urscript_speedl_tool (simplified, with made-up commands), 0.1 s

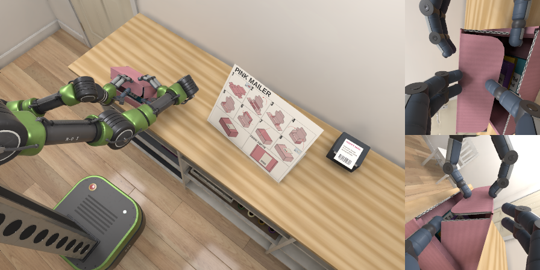R -258 993 751, -86 21 46, 6 -86 50, 84, tips 0 -51 145, 12 50 147, -12 50 147. L -322 973 761, 51 42 75, -23 91 -35, 33, tips 0 27 146, 12 -22 146, -12 -22 146. Base. Camera 1117, 0 88 47, 100 0 0

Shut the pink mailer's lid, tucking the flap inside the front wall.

right: speedl(in_tool([0.000, 0.000, 0.000, 0.00, 0.00, 0.00]), a=5)
right: rq_move(44)
right: set_thumb([0.000, 0.000, 0.000])
right: set_index([0.000, 0.000, 0.000])
right: set_middle([0.000, 0.000, 0.000])
left: speedl(in_tool([-0.003, -0.013, -0.040, -0.08, 0.02, -0.02]), a=5)
left: rq_move(202)
left: set_thumb([0.000, -0.051, -0.012])
left: set_index([0.000, 0.028, -0.008])
left: set_middle([0.000, 0.027, -0.004])
set_base([0.000, 0.000, 0.00])
